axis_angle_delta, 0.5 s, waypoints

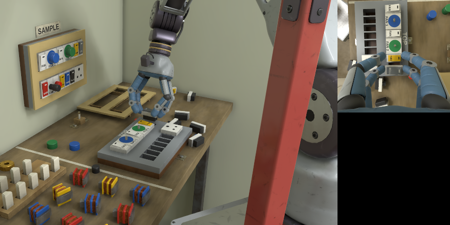R 813 59 857, -24 30 -92, 76 65 1, 33, tips 18 -25 146, 18 25 147, -18 28 148, -18 -28 148. Base. Camera -35 469 1265, 80 -45 -40, -47 -88 5

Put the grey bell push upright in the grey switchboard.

position: -0.2 0.5 -1.1; rotation: -0.87 0.00 0.49 1.7; gripper: 3.3; thumb: 0.0 -0.1 0.0; index: 0.0 0.0 0.0; middle: 0.0 -1.4 -0.4; ring: 0.0 1.4 -0.4
base: 0.0 0.0 0.0
